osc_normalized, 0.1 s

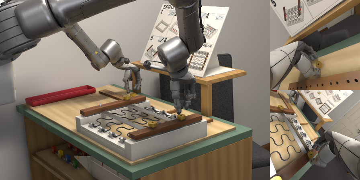R 649 -187 135, 0 1 -100, 88 47 0, 36, tips 14 25 134, 25 76 135, 7 77 135, -11 43 71. L 848 379 50, 3 1 -100, -97 -26 -3, 39, tips 14 -23 134, 26 -78 136, 7 -78 135, -11 -43 71. Base. Camera -288 -1266 592, 55 79 -26, 81 -58 -5

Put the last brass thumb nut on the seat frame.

[0.000, 0.000, 0.000, 0.000, 0.000, 0.000, 0.31, 0.000, 0.000, 0.000, 0.000, 0.000, 0.000, 0.000, 0.000, 0.000, 0.000, 0.000, 0.000, 0.000, 0.001, -0.031, 0.000, 0.000, 0.000, 0.25, 0.000, 0.000, 0.000, 0.000, 0.000, 0.000, 0.000, 0.000, 0.000, 0.000, 0.000, 0.000, 0.000, 0.000, 0.000]
